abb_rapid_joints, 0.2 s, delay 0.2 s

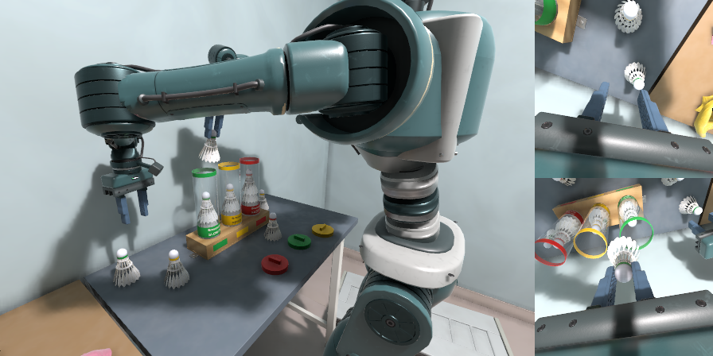R joints 95 -2 -80 74 -105 96 -108, 510 82 380, 29 0 -96, -3 100 -1, 24. L joints 83 41 -99 65 -90 76 -143, 566 315 180, 0 1 -100, -21 98 1, 44. Torso joints 482. Base. Camera -77 565 461, 59 -76 -29, -79 -61 0
T_ROB_R: MoveAbsJ [94.6,-1.7,-80.4,73.8,-104.8,95.7,-108.0], vmax, fine, tool0;
T_ROB_R: g_MoveTo 23.9;
T_ROB_L: MoveAbsJ [83.0,40.9,-99.0,65.5,-89.6,75.8,-142.7], vmax, fine, tool0;
T_ROB_L: g_MoveTo 43.9;
Set_torso [481.8];
Set_base [0.0,0.0,0.0];

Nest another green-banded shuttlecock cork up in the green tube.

T_ROB_R: MoveAbsJ [94.0,-7.1,-81.8,69.3,-106.0,93.7,-107.0], vmax, fine, tool0;
T_ROB_R: g_MoveTo 20.2;
T_ROB_L: MoveAbsJ [77.4,38.9,-98.4,52.8,-88.3,71.4,-152.5], vmax, fine, tool0;
